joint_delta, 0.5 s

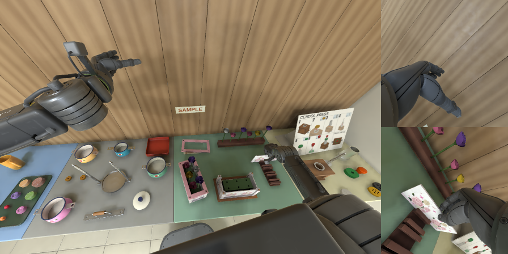R joints -17 39 17 88 24 -46 -3, 384 -563 83, -9 -33 -94, 99 -16 -3, 0, tips 13 33 104, 20 45 105, 6 45 105, -8 34 53, -18 33 49. L joints 88 45 -73 132 14 -78 166, 539 62 621, 67 -74 -4, -74 -67 1, 81, tips 13 10 103, 18 -89 104, 3 -90 105, -11 -90 102, -24 -88 86. Torso joints 887. Base. Camera 129 -21 756, 65 -16 -74, -25 -97 0

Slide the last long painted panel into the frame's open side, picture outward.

R500500500500500500500501t501507498i499496498m500497499r499500496l502499499 B500500500
